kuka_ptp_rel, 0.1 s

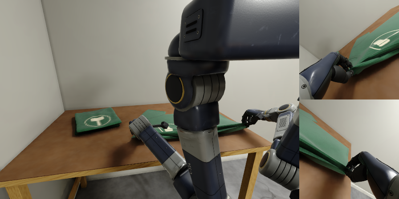R joints 97 -18 -50 117 33 -66 -55, 439 -313 878, 40 0 -92, 92 0 40, 0, tips 16 43 123, 21 58 126, 4 57 126, -12 52 122, -28 53 109. L joints 17 -12 13 119 34 -54 -35, 438 303 880, 40 0 -92, -92 0 -40, 0, tips 18 -42 122, 24 -57 126, 3 -56 125, -13 -51 122, -28 -51 110. Torso joints 587. Base. Camera -214 356 1275, 94 -15 -30, -16 -99 -2

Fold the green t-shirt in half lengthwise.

R: PTP_REL {A1 -2.44, A2 -1.69, A3 5.02, A4 -0.09, A5 3.35, A6 0.48, A7 -4.01}
R: GRIP(0.6)
L: PTP_REL {A1 0.15, A2 -2.63, A3 0.63, A4 -0.04, A5 3.35, A6 2.43, A7 -3.02}
